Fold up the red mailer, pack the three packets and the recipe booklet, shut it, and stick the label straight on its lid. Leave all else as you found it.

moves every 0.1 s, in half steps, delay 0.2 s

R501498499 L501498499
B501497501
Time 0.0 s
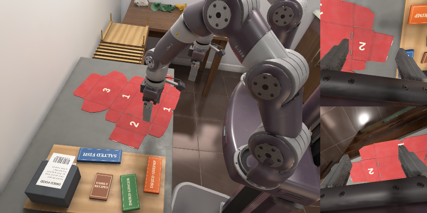C545 R559649449499600500469500405094e585529430 L513653390500600501469501405094e545542358

B502490504
B504481508
B507471512
B510461516
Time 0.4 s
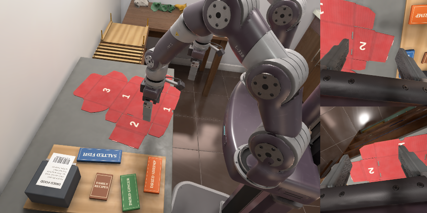C545 R559649451500600500470500405094e585529432 L513653391500600501470501405094e545542359

B512453519
L502500504 B513447521
B514442523
B516438526
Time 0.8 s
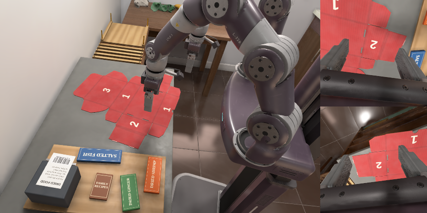C545 R555649467499600500474500403094e583529447 L513653405500600501475501403094e546542372

B517436527
B517435527
B516436526
B515437525
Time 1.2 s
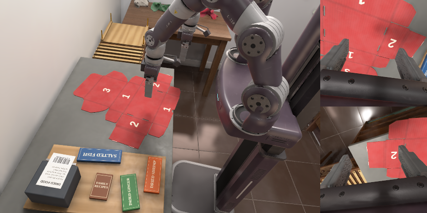C545 R549649490499600500482500402094e578529471 L511653425500600501483501402094e547542395

B515441524
B514447522
B512453520
B509460517
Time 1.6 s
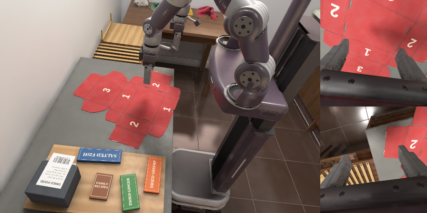C545 R540649513499600500490500401094e571529496 L508653445500600500490500400094e546542417

B507469513
B505478509
B503487505
hold
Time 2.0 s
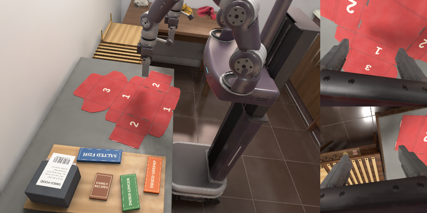C545 R534649526500600500494500400094e565529512 L505653457500600500495500400094e544542432

hold
hold
hold
hold
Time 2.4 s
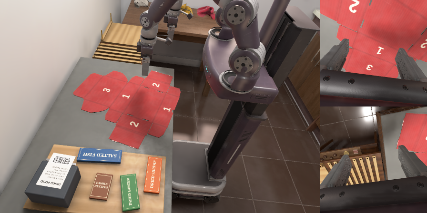C545 R534649526499600500495500400094e564529515 L504653457500600501495501400094e544542434

R501500501
R501506499e500508500 L501506499e500508500
R503520497e500524500 L503522497e500524500
R503538497e499538501 L503538497e499540501
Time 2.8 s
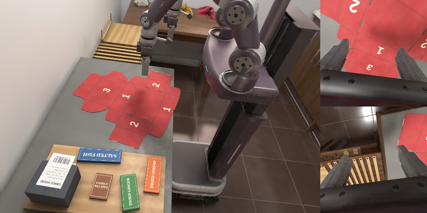C545 R534649527499600500495500400094e564529515 L504653458500600500495500400094e544542435

R503548497e493548502 L503548497e496548502
R501550499e492548503 L501552499e496548502
R501544499e497544500 L501544499e497544500
R501540499e501542499 L503538497e500542500
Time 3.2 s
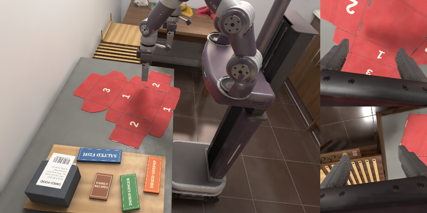C545 R534658527500600500495500400094e563537515 L504663458500600500495500400094e543550435

R503534497e504540498 L503534497e501540499
R504524498e511532496 L503524497e505532497
hold
L503500500
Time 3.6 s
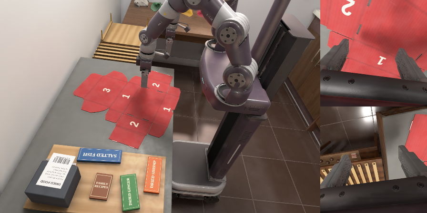C545 R534667527499600500495500400094e563546515 L504671458500600500495500400094e543559435

hold
hold
hold
R478502467500482500500 L493500486500514500500
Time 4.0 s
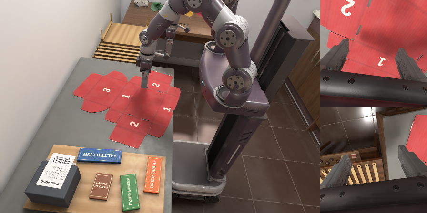C545 R534667527499600500495500400094e564548515 L505672458500600500495500400094e544561435

R457504437500466500500 L484502475501526499500
R447504424500460500500 L481502470501532499500
R446506423500458500500 L481502470500532500500
R447506424499458501500 L483502471500532500500
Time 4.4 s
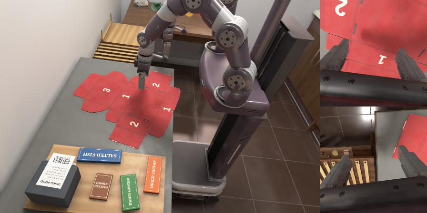C545 R528668518500600500511500401094e561549512 L502672455500600501483501402094e543561433

R449506425499458501500 L484502473500532500500
R449506425499458501500 L483502471500532500500
R447506424499460501500 L483502471501532499500
R447504424499460501500 L481502473501530499500
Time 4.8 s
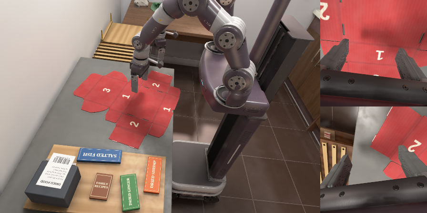C545 R516670502500600501541501409094e553552503 L498673449501600501459501409094e540562430

R447504424499458501500 L481502473500530500500
R447506424499458501500 L484500473500532500500
R447506427497458500500 L484500473500532500500
R447506427499458499500 L483502474500532500500
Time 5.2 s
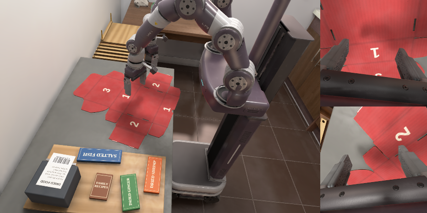C545 R504671486500600501566501425094e547557494 L493674443502600501439502421094e537564427

R446506425500458500500 L481502473500532500500
R446508425499460501500 L481502473500532500500
R449514428499460501500 L481502473500532500500
R458534439499466501500 L483502474501530499500
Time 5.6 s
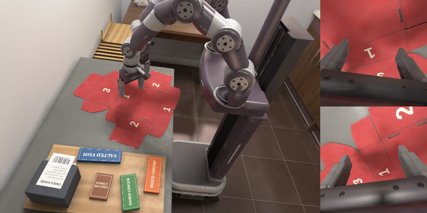C545 R493673470501600501586500449094e540564485 L489674437502600501421503438094e534566424

R469554454499476501500 L483500474501530499500
R481558473499488501500 L483502474500532500500
R494548492 L483502474500532500500
R500534500 L483500474500532500500
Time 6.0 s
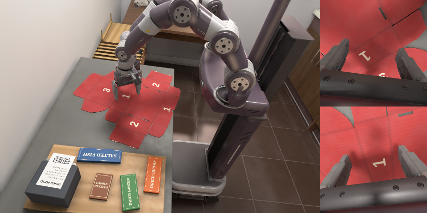C545 R484682458501600501595499468094e533576477 L485675431504600501409504459094e532568420

R503524500 L483500474500532500500
R503516500 L483502474500530500500
R501512501 L483502474501530501500
R501512501 L486500480500532500500
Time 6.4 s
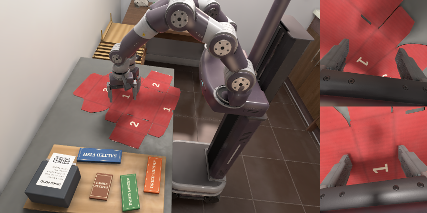C545 R484689457500600500595500469094e530582476 L481676425504600500402504482094e529570417

R501512501 L491498486500530500500
L498500493500518500500
L501500499
hold
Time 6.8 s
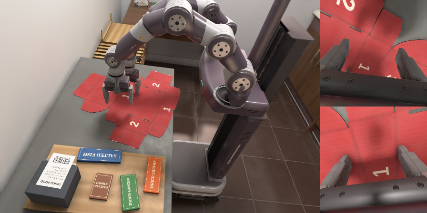C545 R484691457500600500595500469094e529584476 L478676420505600500400505504094e527572415

hold
hold
hold
L503496503
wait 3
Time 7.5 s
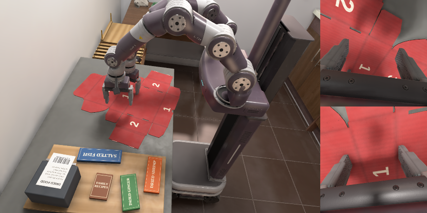C545 R484691457500600500595500469094e529584476 L478676421504600500400504505094e527572415

R501506501
R501510501
R501512501
hold
hold
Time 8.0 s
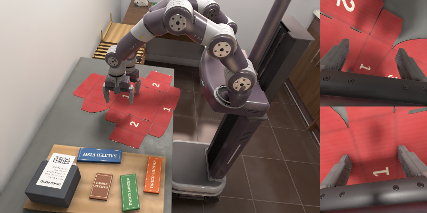C545 R484691457500600500595500469094e529584476 L478676421504600500400504505094e527572415

R501514501
R506518502500498500500
R526518510500494500500
R551518518501488499500
R572518527503486497500
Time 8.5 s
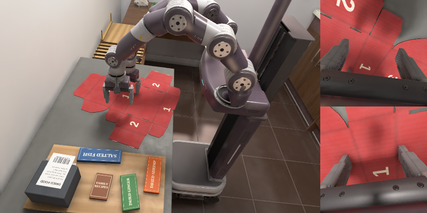C545 R484691457499600499595501469093e529584476 L478676421504600500400504505094e527572415

R583518530503484500500 L505496507
R583518530501484499500 L499504531
R581520532503484497500 L490514553
R574518531503484500500 L484518563
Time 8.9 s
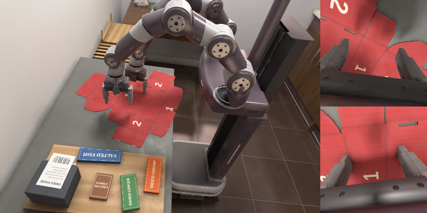C545 R495691460499600499598501478093e533578477 L477676421504600500400504505094e527572415

R574518531501484499500 L483520565
R575518529501484499500 L483518565
R578518532503484500500 L486518565
R580520531503484497500 L486518565
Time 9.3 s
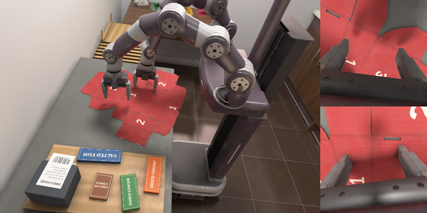C545 R507691465499600499599501488093e538573478 L474681434505600500400505505094e524578422

R577520531503484497500 L485518562
R567518527501488499500 L488516553
R554518524501492499500 L492510539
R542518519 L497504521
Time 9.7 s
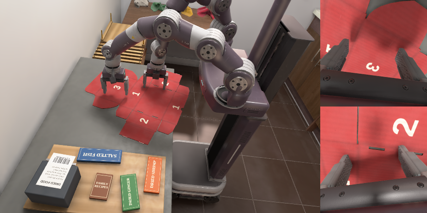C545 R519691469499600499600501498093e542569479 L470685447505600500400505505094e522586430

hold
R518518510
hold
R515516510 L503498497500496500500
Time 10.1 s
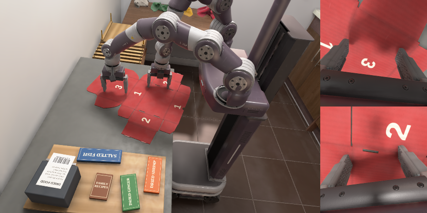C545 R523691470499600499600501500093e543567479 L469686451505600500400505505094e521590432

R509500505 L513498482500476500500
R497486500 L525498463499456501500
R464484489501512501500 L530498454499446501500
R438490480501526501500 L531500450500444500500
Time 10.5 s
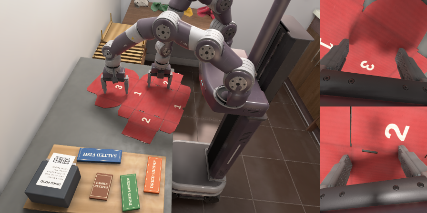C545 R523691470500600500600500500094e544567479 L471687448505600501400505493094e521588431

R426496478500530500500 L528502450500444500500
R425498479500530500500 L527500452500444500500
R427498480501530501500 L530500454499444499500
R434500481500530503500 L531500453499444499500
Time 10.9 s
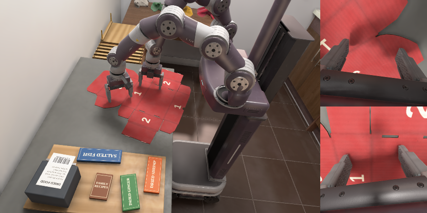C545 R510689466500600500598500483094e541569479 L477687438503600502412504453094e523582425

R461504490499518501500 L530500451500444500500
R488508495499506501500 L530500454500444500500
R501510499 L523500465499444499500
R503512500 L517500475499448499500
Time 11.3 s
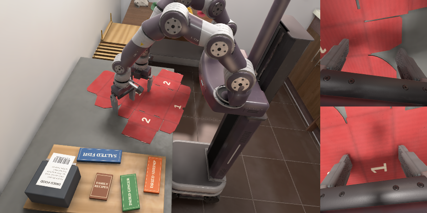C545 R498690463501600500594499466094e535575478 L482687427502600504440504420094e526577419

R501514501 L509498487500468500500
R503516503
hold
hold
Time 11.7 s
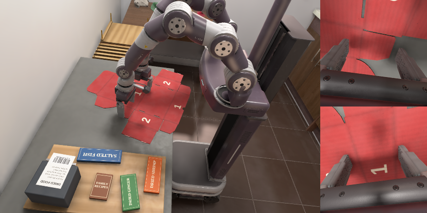C545 R498691463500600500594500466094e535576478 L486687422501600505467505406094e527574415

R503516503
hold
hold
L499500501
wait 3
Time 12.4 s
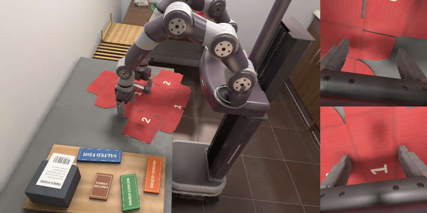C545 R498691463500600500594500466094e535576478 L485687422501600505467505406094e527575415

L497502497
L497508497
L499512499
L499514501
L500514503
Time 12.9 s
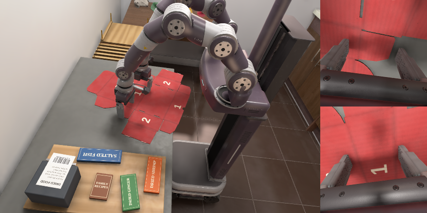C545 R498691463500600500594500466094e535576478 L485689422501600505466505406094e526576415

L502514504
L503508508
L505504512
L505504515
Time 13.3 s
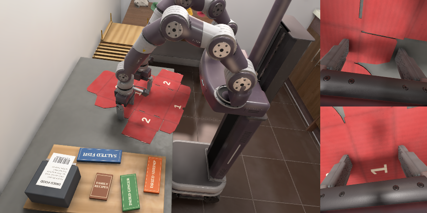C545 R498691463500600500594500466094e535576478 L485691422501600504467504406094e525578415

L505504515
hold
hold
L502494507
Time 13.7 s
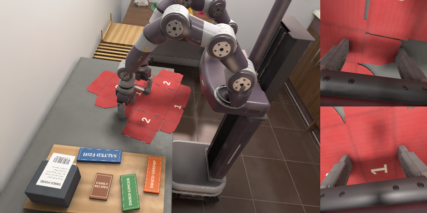C545 R498691463500600500594500466094e535576478 L486692424500600503467503406094e525577417

L503486508
L504478511
L505472512504500498500
L505466518507500495500
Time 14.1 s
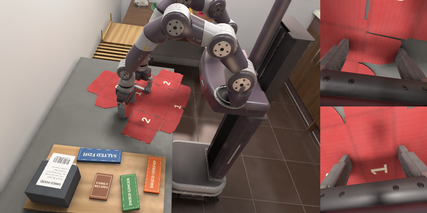C545 R498691463500600500594500466094e535576478 L486690424501600504467504406094e526576417

L509462524510500495500
L512462535512502495500
L515464543515502495500
L517470547515500495500
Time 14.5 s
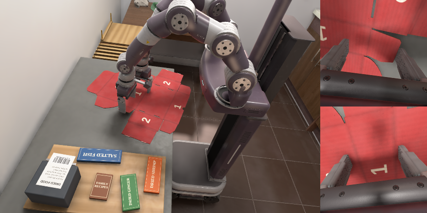C545 R498691463500600500594500466094e535576478 L487682427502600507467507406094e529572416

L517480547515500495494
L517494544514502493500
L515508543514502493482
L512524538514500493500
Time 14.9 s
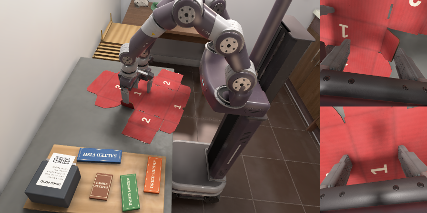C545 R498691463500600500594500466094e534576478 L489674434504599514467515407088e533566418

L510538531512500495480
L507556522510502495500
L504558514505502497484
L502544507
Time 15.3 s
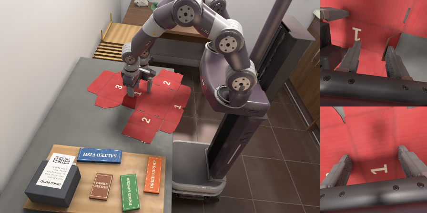C545 R498691463499600499594500466094e534577478 L492678442507598519467521408050e533567420

L503538503
L500532500
L499524499
L499514499
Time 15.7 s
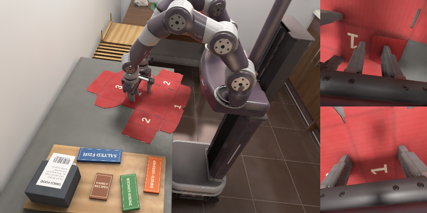C545 R498691463500600500594500466094e535576478 L492688443508598521467522408034e528575421

L499510499500500500511
L499490499497500500500
L498466496493500502536
L495454485489500504500
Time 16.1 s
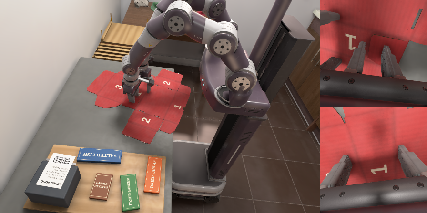C545 R498691463499600499594500466094e534576478 L492688443507598520467522408044e527576422

L488454471483500507475
L480476447481500507500
L475500432481500507460
L480510447483500507473
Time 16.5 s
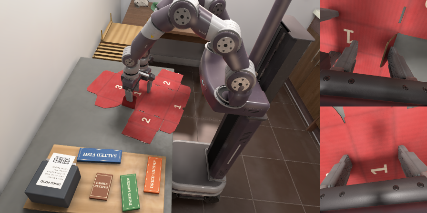C545 R498691463500600500594500466094e535576478 L491680438503599511466512407047e531570421

L488508474488500505500
L497504492493500502500
hold
hold
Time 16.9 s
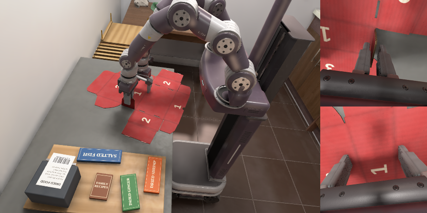C545 R498691463500600500594500466094e535576478 L487682428500600501466501406018e530570419

L499500501500500500482
hold
hold
hold
